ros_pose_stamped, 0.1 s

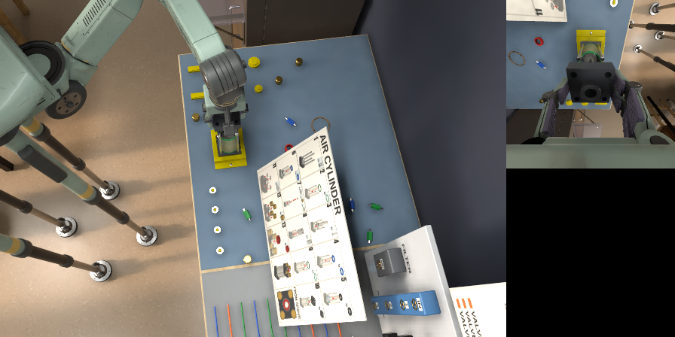R 491 -335 1042, 9 13 -99, -83 56 0, 65. Base. Camera 224 -694 1938, 24 23 -95, 74 -68 2
pose: {position: {x: 0.4912, y: -0.3353, z: 1.0419}, orientation: {x: -0.468, y: 0.880, z: 0.035, w: 0.067}}
gripper: {position: 0.0646}
base: {forward: 0.0000, left: 0.0000, turn_left: 0.000}

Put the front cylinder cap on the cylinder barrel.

pose: {position: {x: 0.4912, y: -0.3353, z: 1.0409}, orientation: {x: -0.468, y: 0.880, z: 0.035, w: 0.068}}
gripper: {position: 0.0496}
base: {forward: 0.0001, left: -0.0003, turn_left: 0.000}
